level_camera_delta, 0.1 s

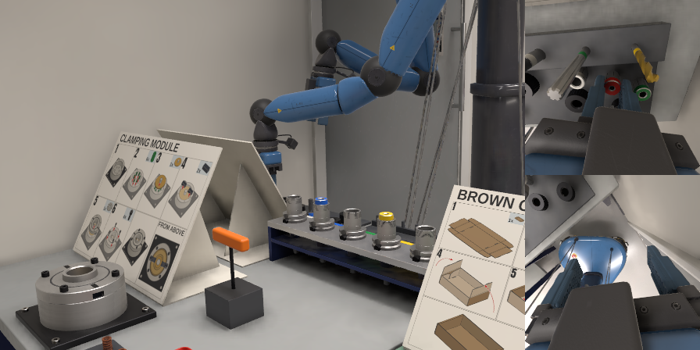R 152 193 1678, -18 98 -4, -24 -1 97, 94. L -3 371 1488, 0 100 0, -41 0 91, 24. Base. Camera 427, -1 21 98, 100 5 0

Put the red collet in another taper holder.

R500500500 L505472489502499499476 B500500500
